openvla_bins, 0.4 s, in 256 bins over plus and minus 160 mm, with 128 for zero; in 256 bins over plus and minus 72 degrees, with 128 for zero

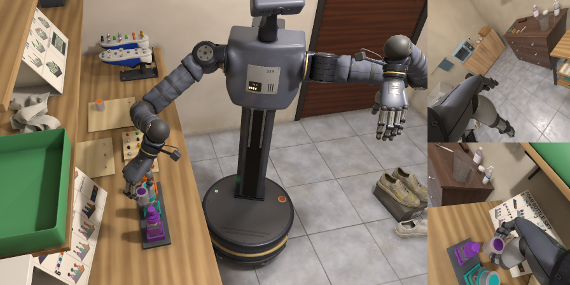R -237 163 1229, -2 73 68, -69 48 -54, 34, tips 15 21 124, 24 70 125, 6 71 125, -10 43 56, -22 42 51. L 493 -58 1123, -1 74 68, 15 -67 73, 96, tips 15 12 123, 21 -106 124, 4 -106 125, -13 -107 122, -28 -104 102. Base. Camera 1184, 1 -74 -68

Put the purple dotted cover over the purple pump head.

136 140 128 127 130 131 52 128 128 128 128 128 128 128 128 128 128 128 128 128 128 128 128 128 128 128 128 128 255 128 128 128 128 128 128 128 128 128 128 128 128 128 128 128 128 128 128
